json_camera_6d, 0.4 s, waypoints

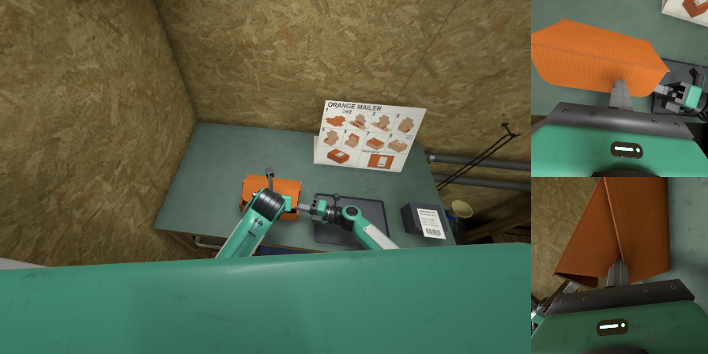R 118 117 832, -90 -16 41, 24 60 76, 0. L 43 82 757, 17 4 99, 98 10 -17, 0. Base. Head -3 58. Camera 852, 0 -54 -84
{"right": {"position": [0.118, 0.117, 0.832], "rotation": [0.365, -0.784, 0.501, 0.241, 0.600, 0.763], "gripper": 0.000}, "left": {"position": [0.043, 0.082, 0.757], "rotation": [0.101, -0.995, 0.024, 0.981, 0.095, -0.170], "gripper": 0.000}, "base": [0.000, 0.000, 0.000], "head": [-0.051, 1.005]}

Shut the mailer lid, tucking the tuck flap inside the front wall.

{"right": {"position": [0.118, 0.119, 0.835], "rotation": [0.367, -0.782, 0.504, 0.243, 0.603, 0.760], "gripper": 0.000}, "left": {"position": [0.043, 0.080, 0.767], "rotation": [0.103, -0.994, 0.039, 0.981, 0.095, -0.169], "gripper": 0.000}, "base": [0.000, 0.000, 0.000], "head": [-0.049, 1.005]}
